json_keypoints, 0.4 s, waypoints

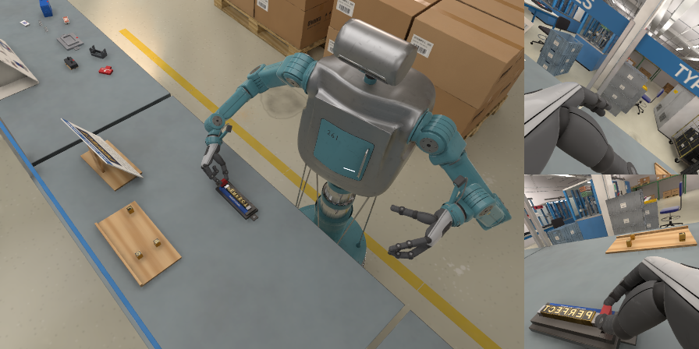R 380 -330 53, 16 81 -56, 98 -19 0, 6, tips 15 32 124, 16 60 125, 6 45 65. L 417 281 384, 39 -89 -25, -90 -42 8, 96, tips 15 12 123, 21 -106 124, 4 -106 125. Base. Camera 1039 290 1251, -51 -34 -79, -59 80 3
{"right": {"points": [361.2, -428.1, 119.4, 367.7, -327.8, 52.6, 393.3, -332.9, 52.5], "thumb": [15.3, 31.5, 124.1], "index": [15.6, 60.1, 125.5], "middle": [6.4, 45.0, 65.0]}, "left": {"points": [369.8, 387.2, 413.4, 364.1, 256.4, 388.3, 469.1, 305.0, 379.4], "thumb": [15.1, 11.9, 123.1], "index": [21.2, -105.6, 124.3], "middle": [4.1, -106.1, 125.3]}, "base": [0.0, 0.0, 0.000]}

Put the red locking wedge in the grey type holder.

{"right": {"points": [361.2, -427.8, 116.2, 371.5, -327.7, 50.1, 391.1, -331.8, 49.9], "thumb": [16.1, 38.8, 122.3], "index": [16.6, 53.3, 123.5], "middle": [6.3, 45.0, 64.8]}, "left": {"points": [369.9, 387.1, 413.4, 364.2, 256.4, 388.2, 469.1, 305.0, 379.4]}}
